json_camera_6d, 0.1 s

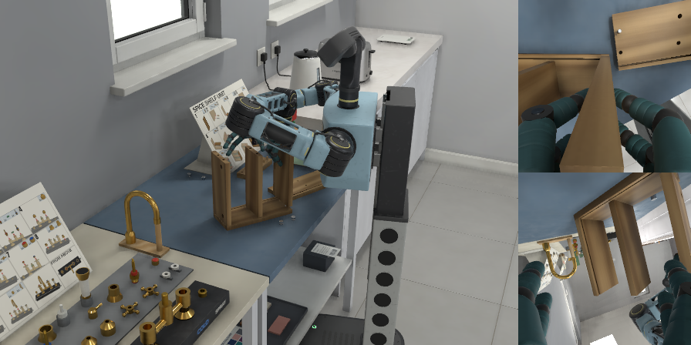R -54 -93 2241, -13 69 -71, 95 -12 -29, 112, tips 18 -66 131, 19 66 131, -19 65 132, -19 -65 132. L 77 -44 2113, -2 91 42, 89 -18 43, 9, tips 19 11 130, 19 -14 131, -19 -14 131, -19 11 130. Base. Camera 1869, 0 -90 -43
{"right": {"position": [-0.054, -0.093, 2.241], "rotation": [0.285, 0.711, 0.643, 0.949, -0.117, -0.292], "gripper": 0.112, "thumb": [0.018, -0.066, 0.131], "index": [0.019, 0.066, 0.131], "middle": [-0.019, 0.065, 0.132], "ring": [-0.019, -0.065, 0.132]}, "left": {"position": [0.077, -0.044, 2.113], "rotation": [-0.465, -0.379, 0.800, 0.885, -0.179, 0.430], "gripper": 0.009, "thumb": [0.019, 0.011, 0.130], "index": [0.019, -0.014, 0.131], "middle": [-0.019, -0.014, 0.131], "ring": [-0.019, 0.011, 0.130]}, "base": [0.000, 0.000, 0.000]}

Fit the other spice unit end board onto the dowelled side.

{"right": {"position": [-0.055, -0.093, 2.241], "rotation": [0.285, 0.711, 0.643, 0.949, -0.117, -0.292], "gripper": 0.111, "thumb": [0.018, -0.066, 0.131], "index": [0.019, 0.066, 0.131], "middle": [-0.019, 0.065, 0.132], "ring": [-0.019, -0.066, 0.131]}, "left": {"position": [0.078, -0.036, 2.116], "rotation": [-0.469, -0.375, 0.799, 0.883, -0.182, 0.433], "gripper": 0.000, "thumb": [0.019, -0.016, 0.112], "index": [0.019, 0.027, 0.100], "middle": [-0.019, 0.027, 0.100], "ring": [-0.019, -0.026, 0.103]}, "base": [0.000, 0.000, 0.000]}
